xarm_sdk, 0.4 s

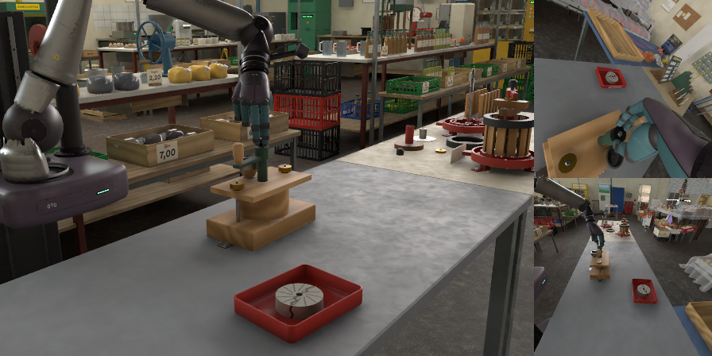R 426 302 204, 0 1 -100, 59 -81 -1, 20, tips 15 28 124, 24 64 126, 7 63 125, -10 43 56, -22 42 51. Base. Camera 1155 -554 446, -61 74 -28, 77 64 -1
arm.set_servo_cartesian([425.6, 302.2, 204.2, -179.6, -0.5, 36.3])
arm.set_gripper_position(179)
arm.move_thumb(14.9, 28.2, 124.1)
arm.move_index(23.9, 63.9, 125.9)
arm.move_middle(6.7, 63.0, 125.1)
arm.move_ring(-10.2, 42.9, 56.1)
arm.move_little(-22.2, 41.9, 51.1)
base.move(0.0, 0.0, 0.0)

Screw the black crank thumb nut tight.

arm.set_servo_cartesian([424.9, 303.1, 204.2, -180.1, -0.3, -20.4])
arm.set_gripper_position(46)
arm.move_thumb(20.6, 55.6, 114.0)
arm.move_index(21.7, 47.4, 120.6)
arm.move_middle(5.9, 49.9, 119.1)
arm.move_ring(-10.6, 42.4, 55.8)
arm.move_little(-21.8, 42.0, 51.1)
base.move(0.2, 0.1, 0.0)
